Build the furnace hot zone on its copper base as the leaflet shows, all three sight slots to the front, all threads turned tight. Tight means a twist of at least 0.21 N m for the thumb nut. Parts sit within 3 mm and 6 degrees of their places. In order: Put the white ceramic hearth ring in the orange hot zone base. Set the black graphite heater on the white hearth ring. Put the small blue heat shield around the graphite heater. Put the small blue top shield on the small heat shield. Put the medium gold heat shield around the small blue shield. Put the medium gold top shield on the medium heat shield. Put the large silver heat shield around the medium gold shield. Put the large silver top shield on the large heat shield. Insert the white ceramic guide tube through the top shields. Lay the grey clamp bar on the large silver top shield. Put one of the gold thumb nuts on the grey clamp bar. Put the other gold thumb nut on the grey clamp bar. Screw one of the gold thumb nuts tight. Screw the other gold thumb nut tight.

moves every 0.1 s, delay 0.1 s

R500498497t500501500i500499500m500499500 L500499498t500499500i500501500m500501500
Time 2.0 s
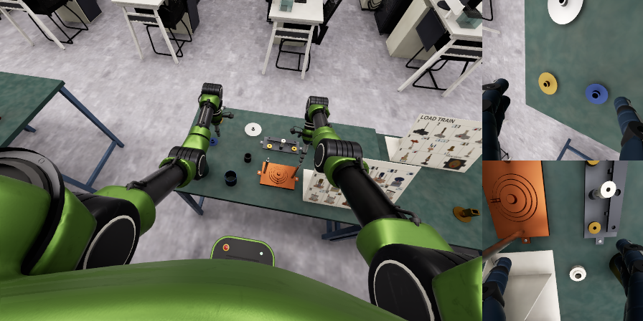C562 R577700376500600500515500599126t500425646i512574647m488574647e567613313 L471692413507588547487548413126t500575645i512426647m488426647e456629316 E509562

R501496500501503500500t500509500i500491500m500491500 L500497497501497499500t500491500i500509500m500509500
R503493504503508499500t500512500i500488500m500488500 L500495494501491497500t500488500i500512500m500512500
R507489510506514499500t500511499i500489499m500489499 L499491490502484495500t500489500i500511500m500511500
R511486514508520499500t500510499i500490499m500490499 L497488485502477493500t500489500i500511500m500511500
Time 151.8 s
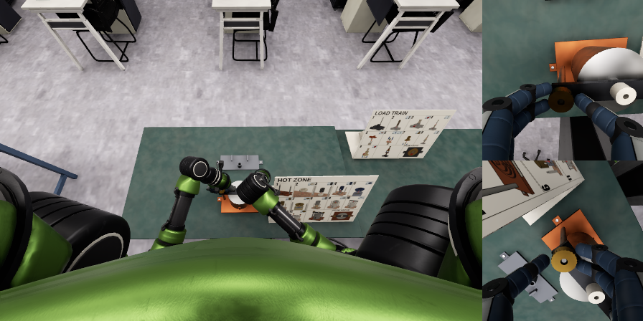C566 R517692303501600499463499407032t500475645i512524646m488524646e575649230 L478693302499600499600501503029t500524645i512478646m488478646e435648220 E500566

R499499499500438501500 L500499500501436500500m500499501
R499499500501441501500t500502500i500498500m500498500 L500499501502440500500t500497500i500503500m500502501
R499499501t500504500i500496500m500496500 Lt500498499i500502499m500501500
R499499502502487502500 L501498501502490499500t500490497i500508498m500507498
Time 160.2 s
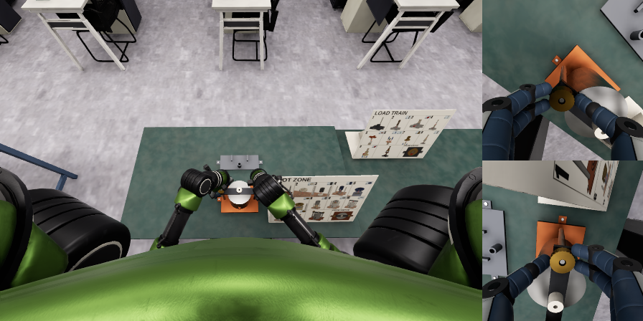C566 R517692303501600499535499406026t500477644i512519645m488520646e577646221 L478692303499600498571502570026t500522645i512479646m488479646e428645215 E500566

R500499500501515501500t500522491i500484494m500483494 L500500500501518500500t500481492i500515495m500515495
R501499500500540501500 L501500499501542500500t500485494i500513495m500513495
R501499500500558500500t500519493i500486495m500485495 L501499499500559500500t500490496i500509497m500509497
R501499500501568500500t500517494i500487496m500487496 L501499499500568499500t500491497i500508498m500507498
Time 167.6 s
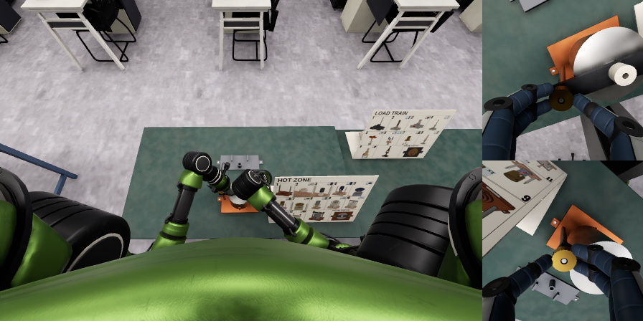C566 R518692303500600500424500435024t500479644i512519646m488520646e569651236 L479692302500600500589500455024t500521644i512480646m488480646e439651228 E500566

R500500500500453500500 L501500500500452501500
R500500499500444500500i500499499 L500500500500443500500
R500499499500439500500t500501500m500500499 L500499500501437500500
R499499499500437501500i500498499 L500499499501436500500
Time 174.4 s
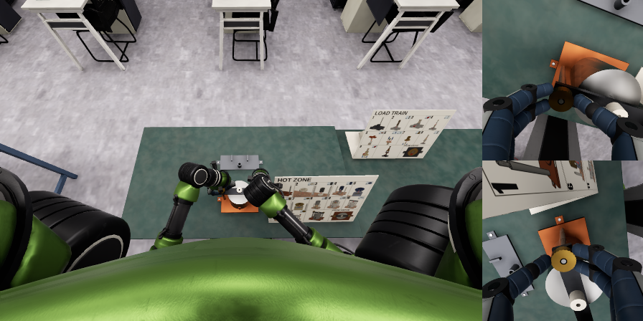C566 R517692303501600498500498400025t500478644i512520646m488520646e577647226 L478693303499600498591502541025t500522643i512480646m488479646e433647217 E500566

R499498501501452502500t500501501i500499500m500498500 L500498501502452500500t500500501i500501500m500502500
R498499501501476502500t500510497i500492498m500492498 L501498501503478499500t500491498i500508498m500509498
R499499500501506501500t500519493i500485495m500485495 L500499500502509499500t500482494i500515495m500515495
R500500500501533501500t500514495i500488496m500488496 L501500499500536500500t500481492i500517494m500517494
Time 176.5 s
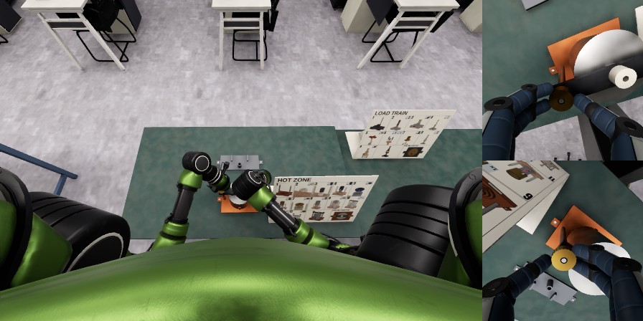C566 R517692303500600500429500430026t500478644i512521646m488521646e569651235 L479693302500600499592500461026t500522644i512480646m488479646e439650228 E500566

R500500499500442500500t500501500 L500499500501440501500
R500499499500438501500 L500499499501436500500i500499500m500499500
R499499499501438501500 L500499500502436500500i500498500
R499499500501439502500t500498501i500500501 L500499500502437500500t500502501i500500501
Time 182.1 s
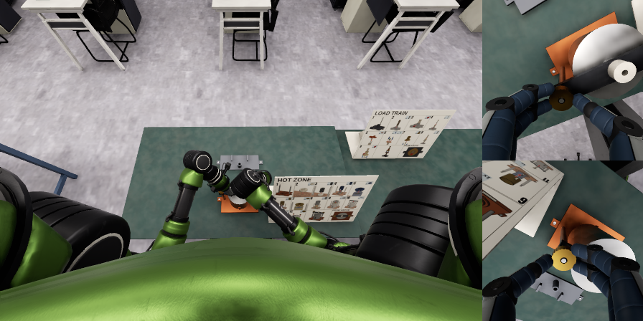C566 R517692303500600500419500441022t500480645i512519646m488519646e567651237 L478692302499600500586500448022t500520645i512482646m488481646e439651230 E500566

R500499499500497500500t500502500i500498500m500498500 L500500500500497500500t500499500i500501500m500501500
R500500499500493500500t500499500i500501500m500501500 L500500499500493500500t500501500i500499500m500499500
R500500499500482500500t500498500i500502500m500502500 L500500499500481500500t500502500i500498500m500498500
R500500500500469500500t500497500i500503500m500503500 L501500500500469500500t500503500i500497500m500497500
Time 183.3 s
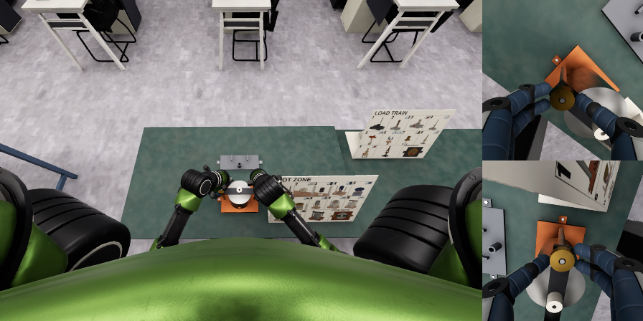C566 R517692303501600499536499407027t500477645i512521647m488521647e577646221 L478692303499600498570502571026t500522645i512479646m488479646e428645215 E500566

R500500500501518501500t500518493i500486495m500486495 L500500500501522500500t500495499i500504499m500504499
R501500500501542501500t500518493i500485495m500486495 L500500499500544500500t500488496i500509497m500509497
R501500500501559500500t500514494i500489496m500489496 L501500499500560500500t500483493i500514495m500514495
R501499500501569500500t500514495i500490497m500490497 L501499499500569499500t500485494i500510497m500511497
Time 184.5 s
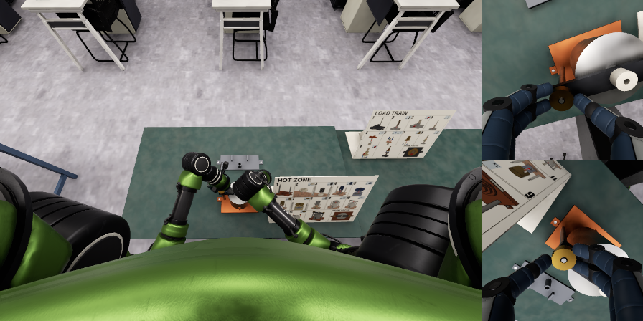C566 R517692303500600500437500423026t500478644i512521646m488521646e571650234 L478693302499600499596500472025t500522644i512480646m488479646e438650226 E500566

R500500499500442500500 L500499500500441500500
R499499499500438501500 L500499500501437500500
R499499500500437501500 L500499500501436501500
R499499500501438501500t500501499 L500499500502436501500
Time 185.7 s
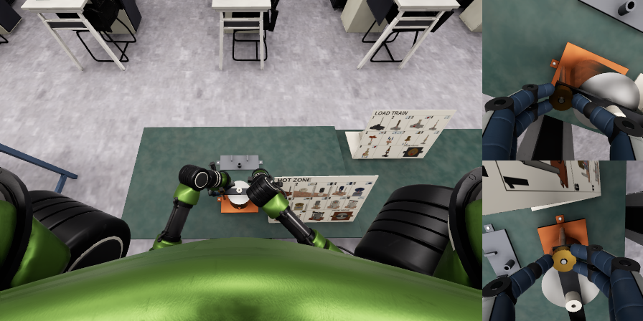C566 R517693303499600499470499405020t500481644i512518645m488519646e575648229 L478693302498600500600502510021t500520644i512482645m488482646e435648219 E500566

R500499499501568499500t500510497i500494498m500493498 L500499499499569498500t500492497i500506498m500507498
Rt500502499i500498499m500498499 Lt500498500i500502500m500502500
R500498500500515499500t500499500i500501500m500501500 L500499500499515499500t500501500i500499500m500499500
R500499500500488499500t500498500i500501500m500502500 L501499500499488500500t500502500i500498500m500498500
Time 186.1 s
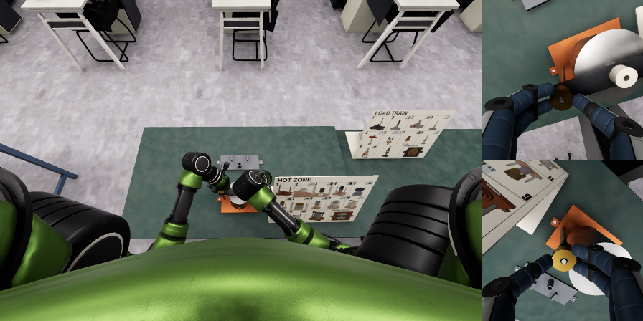C566 R518692303500600500423500436023t500479644i512519646m488520646e569651236 L478693302500600500589500454023t500521645i512481646m488481646e439651229 E500566

R499499500500469500500 L501500500500469500500
R499499500500454500500 L501500500500454501500
R500500499500445500500 L500500500501444500500i500499500
R500499499500440500500 L500499499501438500500
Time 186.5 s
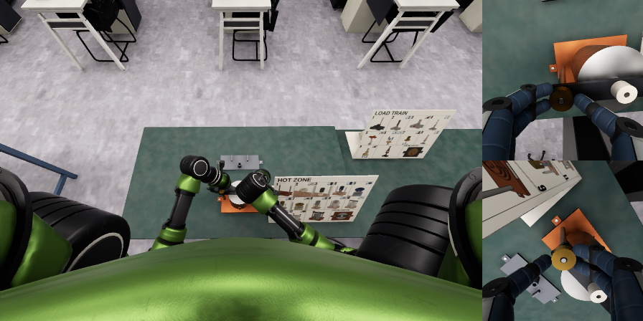C566 R517692303500600499458499409026t500478644i512521646m488521646e574649231 L478693303499600499600501498026t500522644i512479646m488479646e437649222 E500566

R499499499500438501500i500499499 L500499499501436500500t500499500
R499499500501438501500 L500499500501437500500
R499499500501444502500t500498501i500502501m500501501 L500499501502444500500t500498501i500502501m500502500
R499499501502466501500t500507499i500496500m500494499 L500499501502468500500t500497499i500503499m500504499
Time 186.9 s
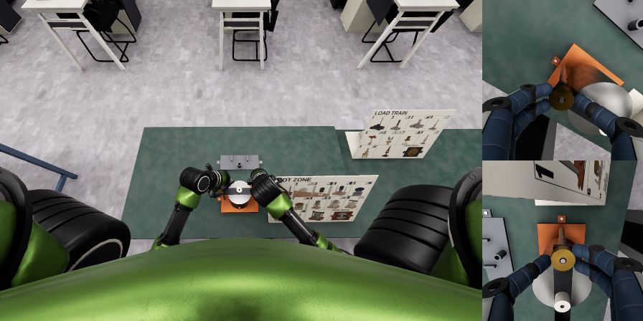C566 R517692303501600498527498404027t500477644i512520645m488521646e577646222 L478693303499600498576502565026t500522645i512479646m488479646e429646215 E500566

R499499501502493501500t500517494i500488497m500487496 L501499500502496499500t500488496i500510497m500510497
R500500500501524501500t500522490i500483494m500482493 L500500499501526500500t500484493i500513495m500514495
R501500499500546501500t500517493i500486495m500486495 L500500499500547500500t500487495i500511497m500512496
R501500499500561500500t500516494i500487496 L501499499500562500500t500486495i500511497m500512496
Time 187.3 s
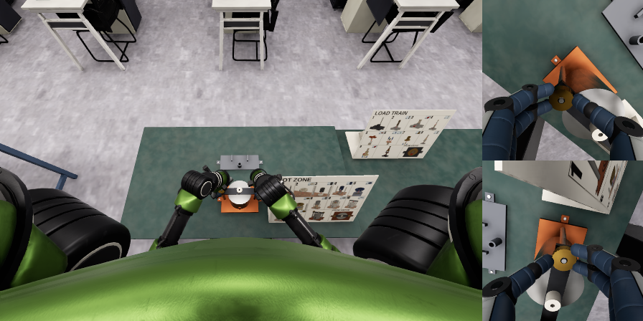C566 R517692303500600499517499401020t500481644i512518645m488518645e577646223 L478693303499600499584502554021t500520644i512482645m488482646e431646215 E500566

R501499499501570500500t500515495i500489497m500488497 L501499499500571499500
R500499499501575499500t500514495m500489497 L500499499500575498500
R500499499501574499500t500513496i500490497m500490497 L500499499499575498500t500488496i500510497m500511497
R500499500501556499500t500512496i500492497m500491497 L500499499499557498500i500509497m500510497
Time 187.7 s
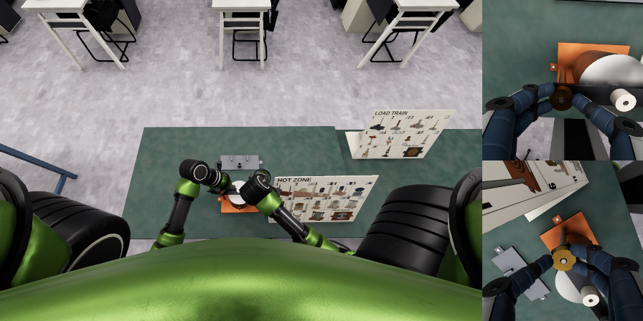C566 R517692303499600499448499415021t500480644i512518646m488518646e574649231 L478693302498600500599502485021t500520644i512482646m488482646e436649222 E500566

R500499500500532499500t500511497i500492498 L500498500499533499500t500489496
R500499500500513499500t500510497i500493498m500492498 Lt500490497i500508498
Rm500493498 Lm500509498
Rt500508498i500494498m500494498 Li500507498
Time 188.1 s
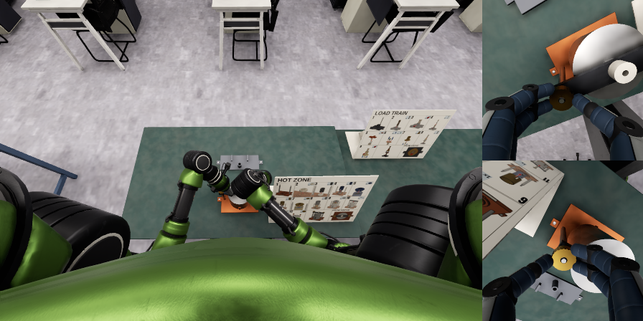C566 R517692303500600500419500441021t500480644i512518646m488519646e567651237 L478693302499600500586500449021t500520644i512482646m488482646e439651230 E500566

Rt500504499i500496499m500496499 Lt500490497m500508498
Lt500491498i500506498
Ri500497499m500496499 Lt500492498i500505498m500507498
Rt500504499m500497499 L501499500t500493498m500506498
Lt500494498i500504499m500505498
Lt500495498i500503499m500504498
L501499500
Ri500496499m500496499 Lt500496499
Rt500505499 Lt500494498i500505498m500506498
Rt500506498i500495498m500495498 Lt500493498i500506498m500508498
R500500500500499500500t500504499i500497499m500497499 L501499500500499500500t500496499i500503499m500505499
R501501499500496500500t500501500i500499500m500499500 L501499500500496500500t500499500i500501500m500501500
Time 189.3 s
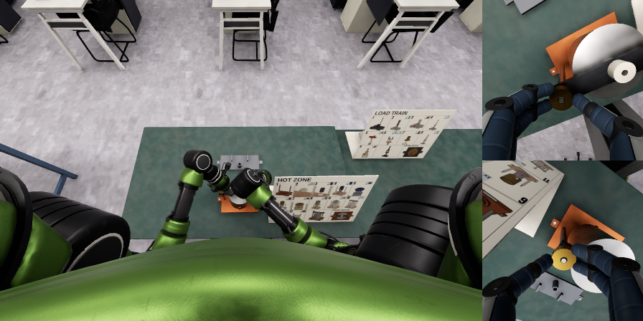C566 R517692303500600500420500441022t500480645i512519646m488519646e567651237 L479693302499600500586500449022t500520645i512481646m488481646e439651230 E500566

R501501499500490500500t500499500i500501500m500501500 L501499499500490500500t500501500i500498500m500498500
R500501499500478500500t500497500i500503500m500503500 L501499499500478500500t500503500i500497500m500497500
R500501500500466500500 L500500500500465500500
R500500500500453500500 L500500500500452500500
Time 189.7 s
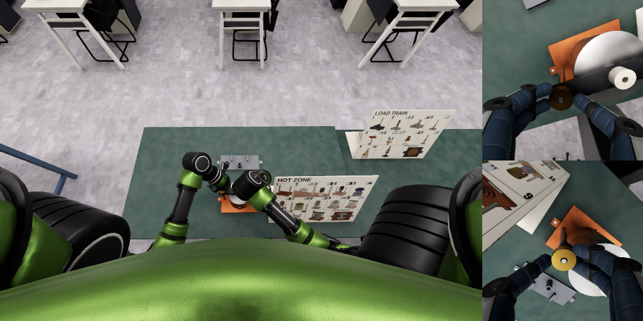C566 R517693303500600500434500425027t500477645i512521646m488522646e570650234 L479692302499600499595500468028t500523645i512478646m488478647e439650227 E500566

R500500499500444500500 L500500499501443500500i500498500
R500499499500439501500 L500499499501438501500m500499500
R499499499500438501500i500501500m500501500 L500499499501436501500
R499499499501438501500t500499500 L500499500501436500500t500501500m500499500
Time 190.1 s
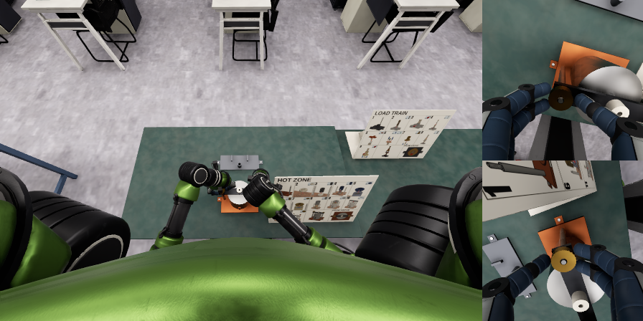C566 R517693303501600498495498400029t500476645i512522646m488522646e576648227 L478692303498600498593502536030t500524645i512477646m488477647e433647217 E500566

R499499500502446502500t500501500m500500501 L500499500502445499500t500497501i500504501m500504500
R499499501502469502500t500507498i500495499m500495499 L501499501503470499500t500496499i500503499m500504499
R500499501501497501500t500515495i500489497m500488496 L501500500502500500500t500500501i500501500m500501500
R500499500500527500500t500522491i500483495m500482494 L500500499501529500500t500497499i500503499m500503499
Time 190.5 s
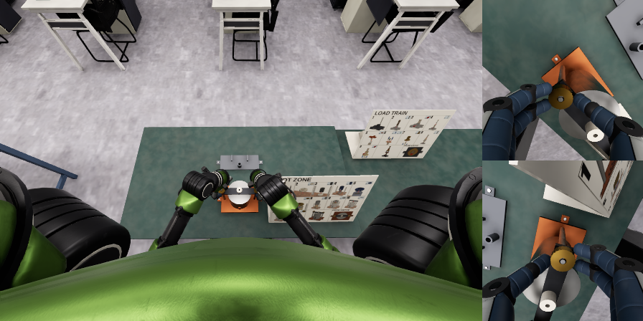C566 R517693303500600500537500407022t500480644i512519645m488519646e577646220 L479692303500600499570501571025t500521645i512478646m488479646e428645214 E500566

R501500500500548500500t500517493i500488496m500488496 L500500499500549500500t500494498i500507498m500506498
R502499499501562500500i500488496m500488496 L501500499500563500500t500492497i500507498m500507498
R502499499501570500500t500516495i500490497m500490497 L501499499500571499500t500491497i500506498
R501499499501574499500t500515495 L501499499499574499500t500491497i500507498m500506498
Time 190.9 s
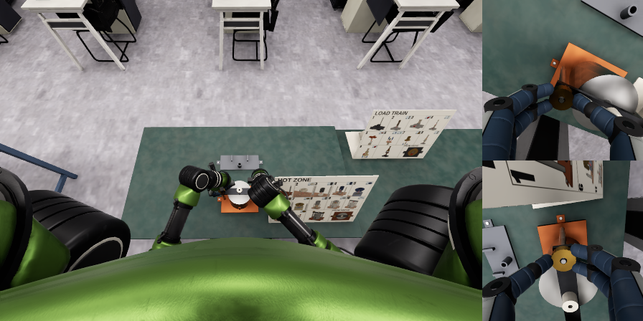C566 R517693303500600499477499403021t500480644i512518645m488518645e576648228 L478693302498600500599502515022t500520644i512481646m488481646e435648219 E500566

R501499499501573499500t500512496i500492498m500492498 L500499499499572498500t500492498i500506499
R501499499501552499500t500504498i500497499m500497499 L501499499499551499500t500497499i500502499m500502499
R501499499500524499500t500499500i500500499m500500499 L501499500499524499500t500501500i500499500m500499500
R500499499500494499500t500498500i500501500m500501500 L501499500499495500500t500502500i500498500m500498500
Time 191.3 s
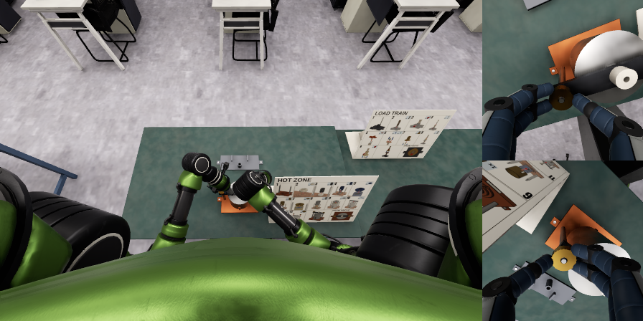C566 R518693303500600500423500437023t500479644i512519646m488519646e569651236 L479693302500600500588500453024t500521645i512480646m488480646e439651228 E500566

R500499499500474499500i500501500m500501500 L501499500499474500500t500502500i500498500
R500499499500458500500t500499500 L500499499500457501500
R500500499500447500500 L500499499500445501500
R500500500500440501500 L500499499501439501500
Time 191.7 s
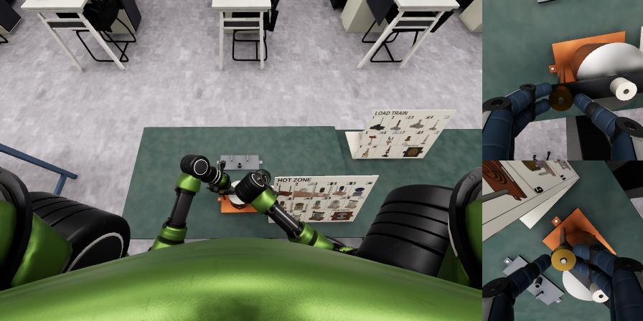C566 R517693303500600499453499412026t500478644i512521646m488520646e573649232 L479692302499600499600501492027t500523645i512478646m488478646e437649223 E500566

R500499499500438501500 L500499500501436500500
R499499500501438501500 L500500500502436500500m500499500
R499499500501440501500t500497501i500500501m500499501 L500499501502438500500t500500501i500501501m500501501
R499499501502458501500t500505499i500497499m500496499 Lt500498500i500502500m500501500
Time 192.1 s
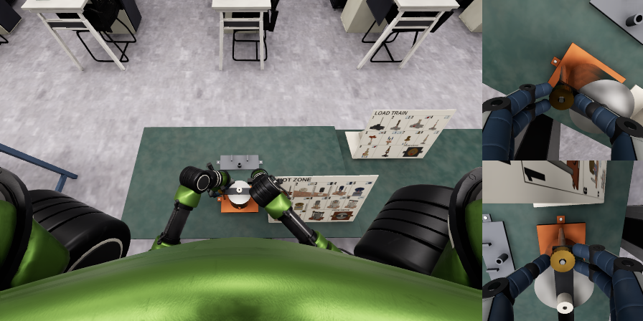C566 R517693303501600498523498403027t500476645i512521646m488520646e577646223 L478693303498600498579503561027t500523645i512478646m488478646e430646215 E500566

R499499501502484502500t500515495i500490497m500490497 L501498501502487499500t500500501i500500501m500500501
R500499500501515501500t500523491i500483494m500483494 L500500500501519499500t500496499i500504499m500504499
R501499500500540501500t500520492i500485495m500484494 L500500499500542500500t500488496i500510497m500510497
R501499500500558500500t500514495i500490497m500488496 L501500499500559500500t500481492i500515495m500515495
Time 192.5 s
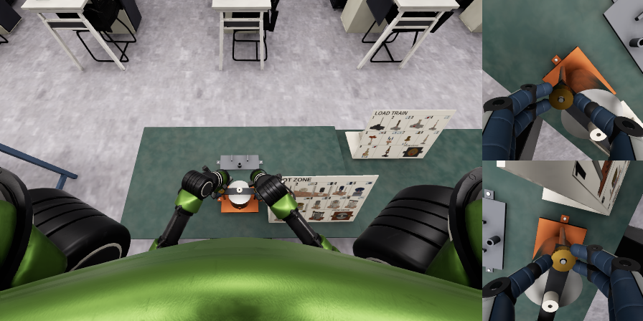C566 R517693303500600499522499402020t500480644i512517645m488518646e578646222 L478693303499600499582502557022t500521645i512481646m488481646e430646215 E500566

R501499500501568500500t500512496i500492498m500491497 L501499499500568499500t500488496i500508498m500508498
R501499500501573499500t500511497i500493498 L501499499500573498500t500491497i500506498m500506498
R501499499501575499500i500492498 L501499499499575498500t500492497
R501499499501561499500t500506499i500496499m500495499 L501499499499561498500t500496499i500503499m500503499
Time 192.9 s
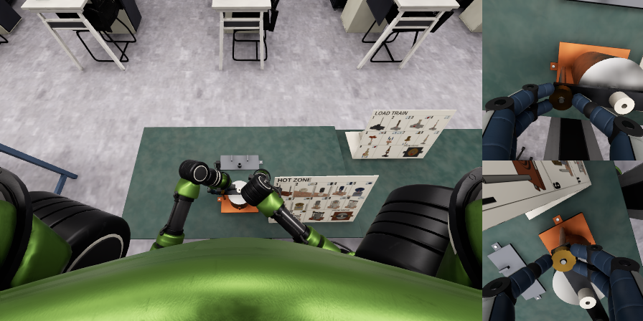C566 R517693303499600499444499417021t500480644i512518646m488518646e572650233 L479693302499600500598501480021t500520644i512481646m488481646e438650224 E500566

R501499500501535499500t500500499i500499500m500499500 L501499499499535499500t500499500i500501500m500501500
R500499500500505499500t500498500i500501500m500501500 L500499500499505500500t500501500i500499500m500499500
R500499500500481499500i500501500m500501500 L501499500500481500500t500502500i500498500m500498500
R500500500500463500500 L501499500500463501500
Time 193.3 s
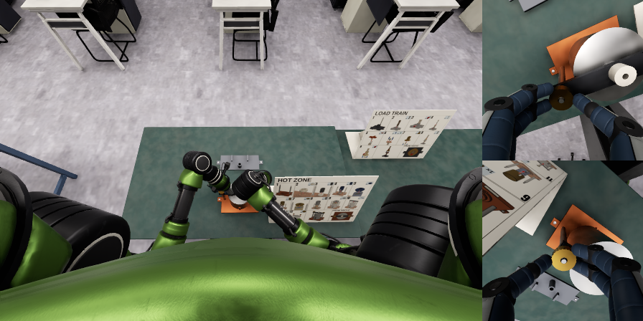C566 R518693303500600500427500431025t500478644i512520646m488520647e569651235 L479692302500600499591500459025t500522645i512480646m488479646e439651228 E500566

R500500499500451500500i500500499m500500499 L501500499500449501500
R500500499500443500500t500501499i500499499 L500500500501441500500i500499500
R499499499500438501500 L500500499501437500500
R499499499500437501500t500501500 L500499500502436500500
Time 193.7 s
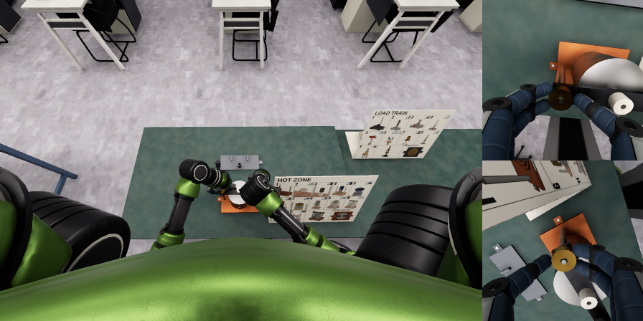C566 R517693303501600499480499402025t500478644i512520645m488521646e576648228 L478693303499600498598502521027t500522645i512479646m488478646e435648219 E500566

R499499500501437501500 L500499500502436500500i500499500m500499500
R499499501502449502500t500499501i500501501 L500498501502449499500i500501500m500500501
R498499501502473502500t500509498i500494499m500493499 L501498501502475499500t500493498i500506499m500506499
R499499500501502501500t500518493i500487496m500486496 L500499500501506500500t500500501i500501500m500501500
